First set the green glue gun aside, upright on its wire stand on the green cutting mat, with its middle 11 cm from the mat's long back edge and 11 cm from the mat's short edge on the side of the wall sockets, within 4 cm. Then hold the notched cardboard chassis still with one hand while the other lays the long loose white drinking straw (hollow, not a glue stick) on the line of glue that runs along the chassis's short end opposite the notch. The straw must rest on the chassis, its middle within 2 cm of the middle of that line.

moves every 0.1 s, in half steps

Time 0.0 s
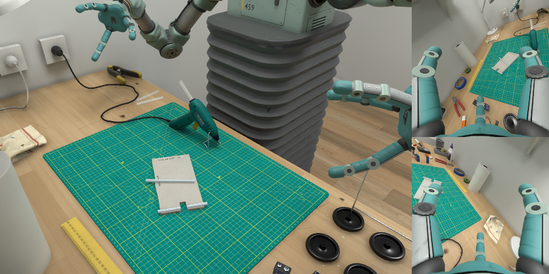C536 R433570463489520403401501512142t500418647i571541647m429541647e467609561 L553566351405518526526501597142t500582647i571459647m429459647e648523386

R500498502t500501500i499500500m501500500 L501496504
R508504503502496500500t500509500i492496500m508496500
R518514503504492503500t500512500i490494500m510494500
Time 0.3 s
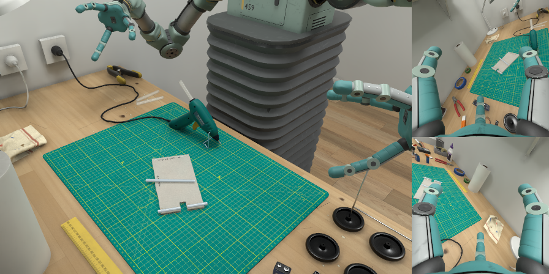C536 R434570463489520403401501511142t500421647i568540647m432540647e467609561 L553566351405518526526501597142t500582647i571459647m429459647e648522386

R536528504507482505500t500511500i491494500m509494500
R552544503511474508500t500508499i491495499m509495499
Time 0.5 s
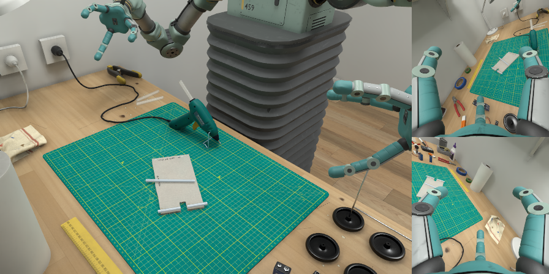C536 R436572463492521403400499508125t500430647i561535647m439535647e468609562 L553566351405518526526500597142t500582647i571459647m429459647e648522386

R566556504514466511500t500506500i491495500m509495500
R575564503516460513500t500505500i491495500m509495500
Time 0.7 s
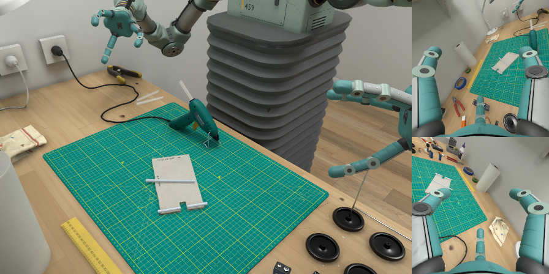C536 R441576463500525403400497500114t500434647i556532647m444532647e469608565 L553566351405518526526500597142t500582647i571459647m429459647e648522386

R581566502518458513500t500506500i490494500m510494500e501488529
R583568503518458513500t500507500i490494500m510494500e498488522
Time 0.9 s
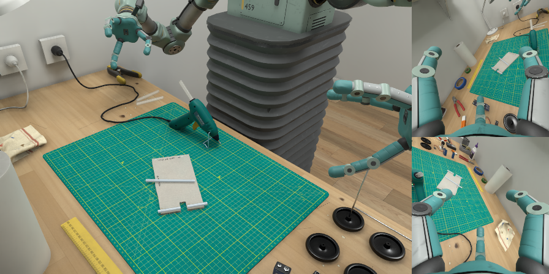C536 R447582463509529405401493488104t500437647i550529647m450529647e469607568 L553566351405518526526500597142t500582647i571459647m429459647e648522386

R583568503518458513500t500508500i490494500m510494500e495488515
R583568503518458511500t500508500i490494500m510494500
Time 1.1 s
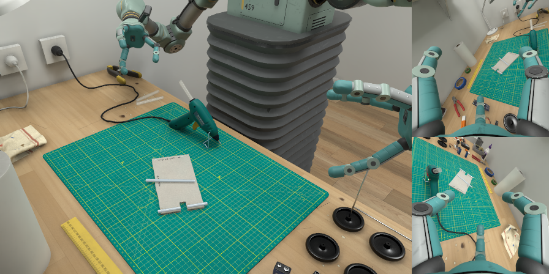C536 R454587463519535408403490477091t500442647i544526647m456526647e469607569 L553566351405518526526500597142t500582647i571459647m429459647e648522386

R580568498518458511500t500508500i490494500m510494500
R578570494520456512500t500508500i495497500m505497500
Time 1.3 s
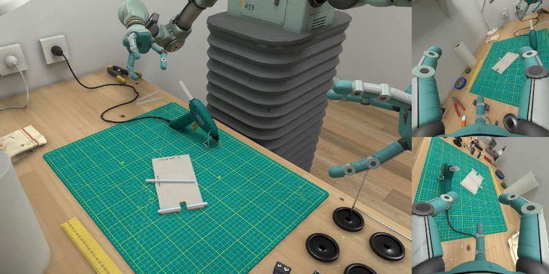C536 R461593463528540413407489465079t500447647i538522647m462522647e468605570 L553566351405518526526500597142t500582647i571459647m429459647e648522386

R573568487518456513500t500508500i496497500m504497500
R567568477518458513500t500511500i497498500m503498500
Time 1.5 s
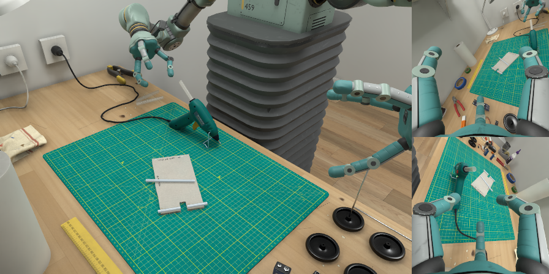C536 R467599462536545419412487454072t500452647i536521647m464521647e466604570 L553566351405518526526500597142t500582647i571459647m429459647e648522386

R560564472516462513500t500503500i495497499m505497499
R550558468516466511500t500513497i481489494m519489494
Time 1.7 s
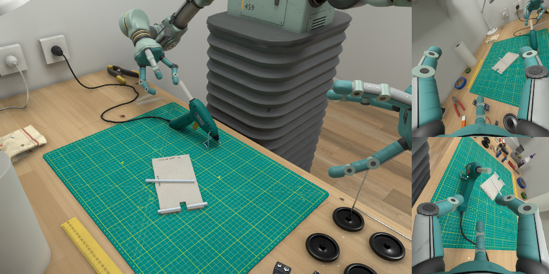C536 R472605460543550425418487444064t500457647i534519647m466519647e463604567 L553566351405518526526500597142t500582647i571459647m429459647e648522386

R538546470513472508500t500502500i498499500m502499500e475502445
R527534476509478506500t500513498i489494497m511494497
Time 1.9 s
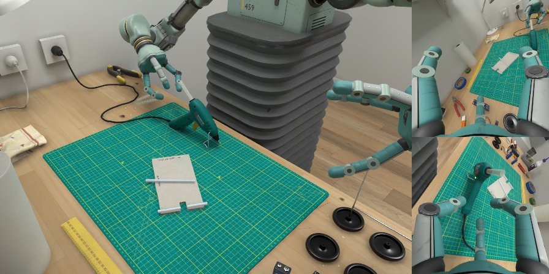C536 R476609458548555431424487437046t500463645i524514644m476514644e461603562 L553566351405518526526500597142t500582647i571459647m429459647e648522386

R517522485505486505500t500499501i509505502m491505502
hold
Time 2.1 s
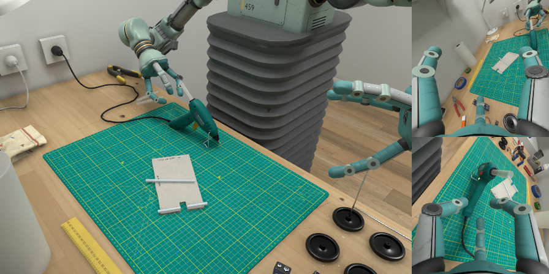C536 R478612456551556435427487433044t500467645i524514645m476514645e460604559 L553566351405518526526500597142t500582647i571459647m429459647e648522386

hold
hold
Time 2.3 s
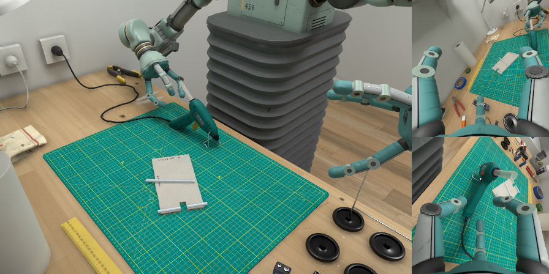C536 R478612456551557436428487432057t500463646i532518646m468518646e460604558 L553566351405518526526500597142t500582647i571459647m429459647e648522386

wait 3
R500496502
hold
R499494504
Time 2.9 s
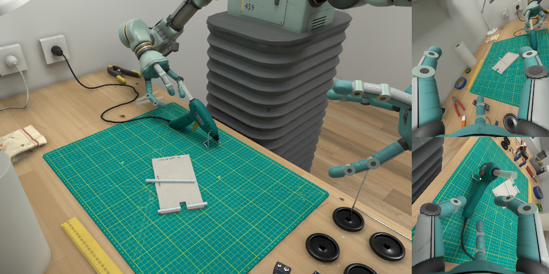C536 R478612456551557436428487432060t500462646i533519646m467519646e460604558 L553566351405518526526500597142t500582647i571459647m429459647e648522386

hold
hold
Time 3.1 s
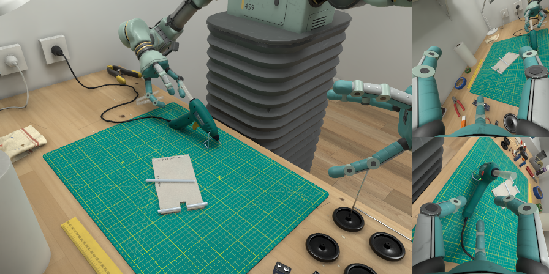C536 R478612456551557436428487432060t500462646i533519646m467519646e460604558 L553566351405518526526500597142t500582647i571459647m429459647e648522386

hold
R502500500
R508508491
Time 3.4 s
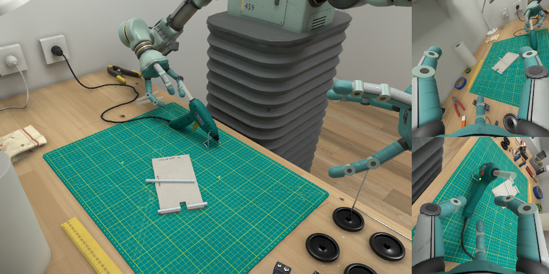C536 R478612456551557436428487432060t500462646i533519646m467519646e460604558 L553566351405518526526500597142t500582647i571459647m429459647e648522386

R518518481500500498500
R529532464
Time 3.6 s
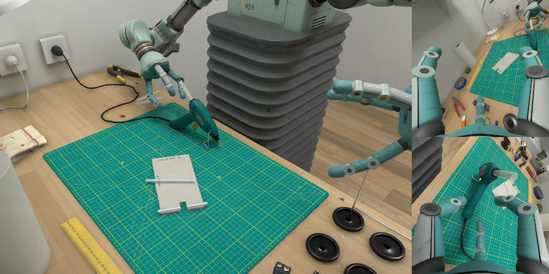C536 R479613455551557436428487432060t500462646i533519646m467519646e460604557 L553566351405518526526500597142t500582647i571459647m429459647e648522386

R539544452
R542548448502500500500
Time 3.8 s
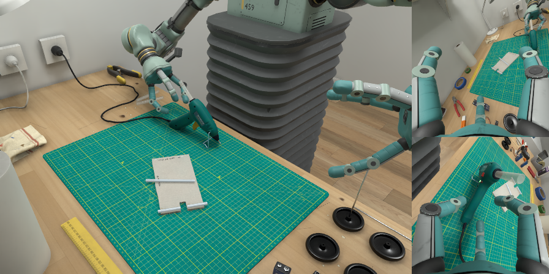C536 R482616451551557436428488432060t500462646i533519646m467519646e462607554 L553566351405518526526500597142t500582647i571459647m429459647e648522386

R541544450e512520457
R533534461e506512467
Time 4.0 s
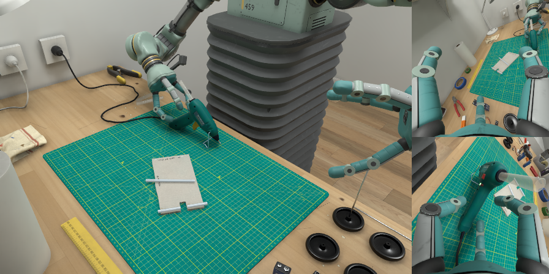C536 R485620447551557436428488431060t500462646i533519646m467519646e463609551 L553566351405518526526500597142t500582647i571459647m429459647e648522386

R525524472
R515514486
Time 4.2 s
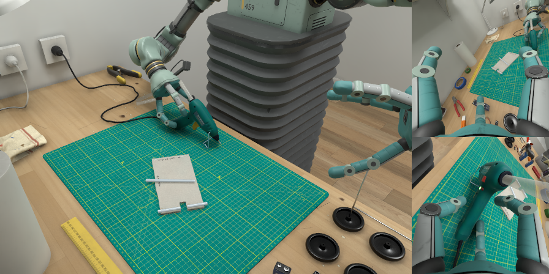C536 R487623444551558436428488431060t500462646i533519646m467519646e464609549 L553566351405518526526500597142t500582647i571459647m429459647e648522386

hold
hold
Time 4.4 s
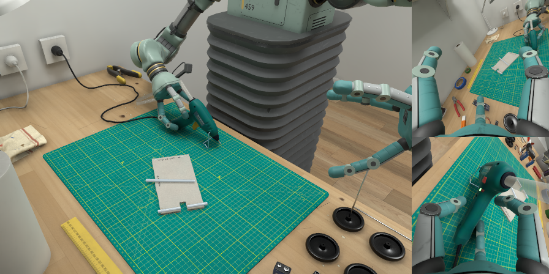C536 R488624443551558436428488432060t500462646i533519646m467519646e464610548 L553566351405518526526500597142t500582647i571459647m429459647e648522386

Rt500504500i497499500m503499500
Rt500511500i490495500m510495500
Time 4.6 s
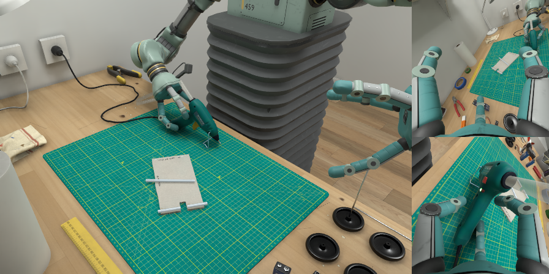C536 R488624443551558436428488432059t500463646i532518646m468518646e464610548 L553566351405518526526500597142t500582647i571459647m429459647e648522386

R500498502t500511500
Rt500512500i490494500m510494500
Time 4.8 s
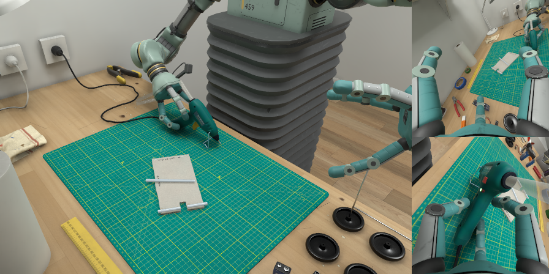C536 R488624443551558436428488432044t500471646i526515646m474515646e464610548 L553566351405518526526500597142t500582647i571459647m429459647e648522386

Rt500511500i490494500m510494500
Rt500499500i490494500m509494500
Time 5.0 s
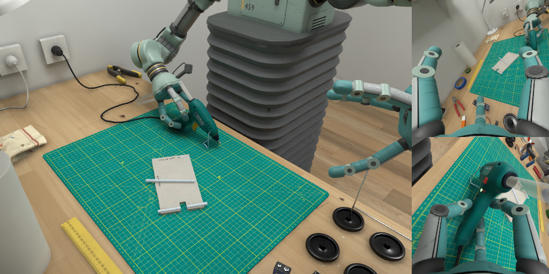C536 R488624443551558436428488431035t500475647i522514647m478513647e464610548 L553566351405518526526500597142t500582647i571459647m429459647e648522386

Rt500502499i497497500m500499500
Rt500512495i491492494m509493494
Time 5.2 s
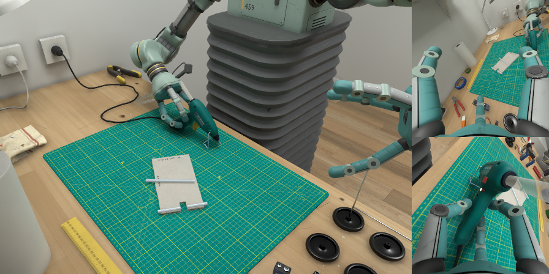C536 R488624443551558436428488432031t500473647i518512647m482511647e464610548 L553566351405518526526500597142t500582647i571459647m429459647e648522386

Rt500523490i484488488m517488488
Rt500527486i477483483m524484483
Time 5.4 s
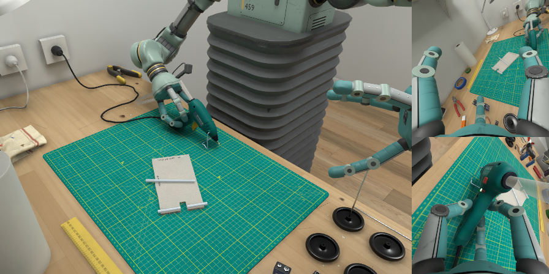C536 R488624443551558436428488431026t500475647i515512645m485511644e464610548 L553566351405518526526500597142t500582647i571459647m429459647e648522386

Ri481483486m519484487
Rt500527486i488483491m512484491
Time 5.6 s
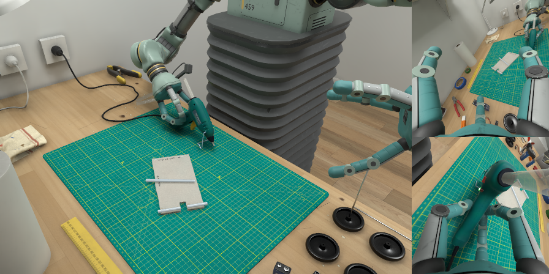C536 R488624443551558436428488431017t500476646i507511641m493510641e464610548 L553566351405518526526500597142t500582647i571459647m429459647e648522386

Rt500526487i494483493m507484493
Rm506483493
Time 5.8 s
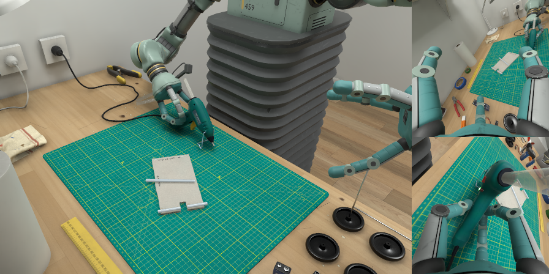C536 R488624443551558436428488432017t500476647i507511641m492510641e464610548 L553566351405518526526500597142t500582647i571459647m429459647e648522386

Ri495482493m506482493
hold
Ri497481493m505482493
hold
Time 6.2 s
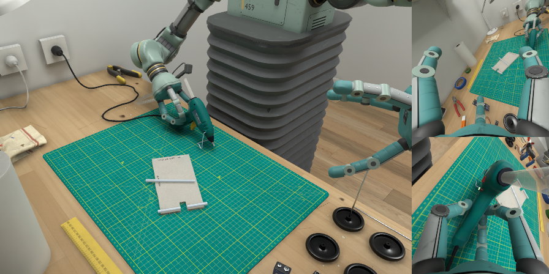C536 R488624443551558436428488432017t500475647i507510641m492510642e464610548 L553566351405518526526500597142t500582647i571459647m429459647e648522386

Rt500527486i498481494m504481493
Ri499481494m503481493
Rt500528485m502481494
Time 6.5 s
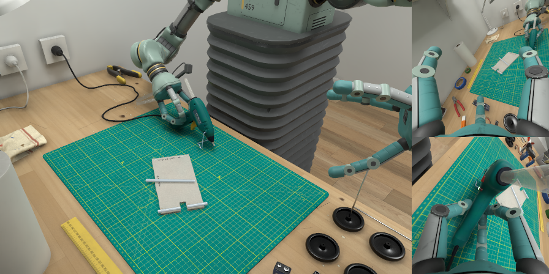C536 R488624443551558436428488432017t500475647i507510642m492509642e464610548 L553566351405518526526500597142t500582647i571459647m429459647e648522386

R500494502t500527487i487487489m514487489
R494480499
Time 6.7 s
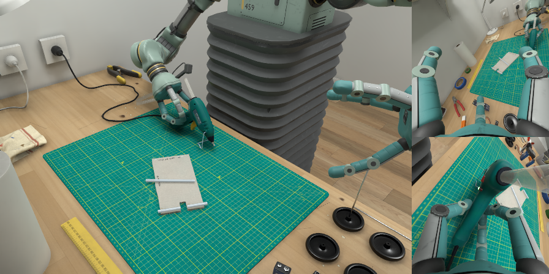C536 R488624443551558436428488432017t500475647i507510641m493509641e464610548 L553566351405518526526500597142t500582647i571459647m429459647e648522386

R485464495498502500500
R458450486498508500500
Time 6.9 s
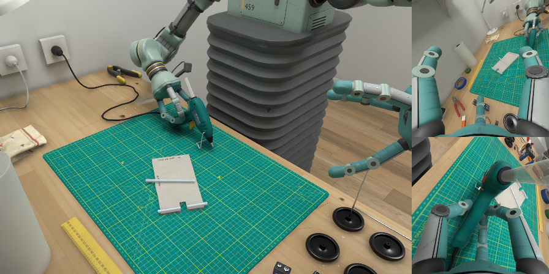C536 R488622443551558436428488432017t500476647i506511641m494511641e463609547 L553566351405518526526500597142t500582647i571459647m429459647e648522386

R429446475498516498500
R400460466498524498500e475484471
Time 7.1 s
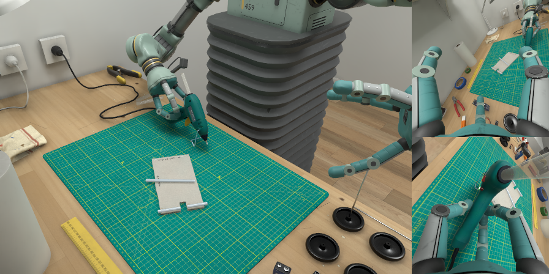C536 R483618441549557434426488434017t500476647i506511641m494511641e461607546 L553566351405518526526500597142t500582647i571459647m429459647e648522386

R383476459496528497500
R376492456496532497500
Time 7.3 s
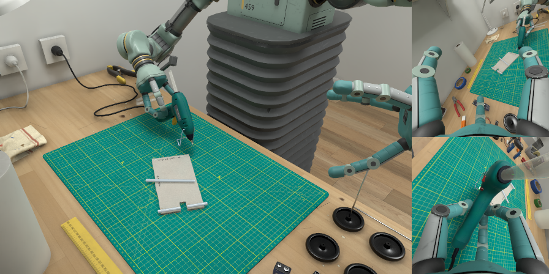C536 R474616437545557431421488440017t500476647i506511641m494511641e459606543 L553566351405518526526500597142t500582647i571459647m429459647e648522386

R374496455494534497500
R372500455496534497500e491496462
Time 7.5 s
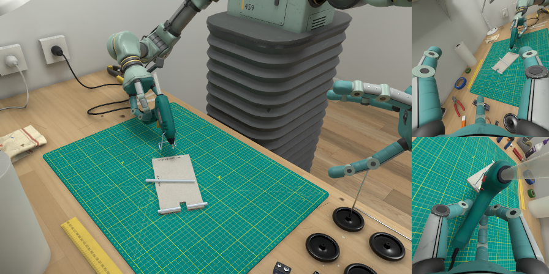C536 R464616433539556427416488447017t500476647i506511641m494511641e458606541 L553566351405518526526500597142t500582647i571459647m429459647e648522386

R372500455496534499500
R372500453496534499500
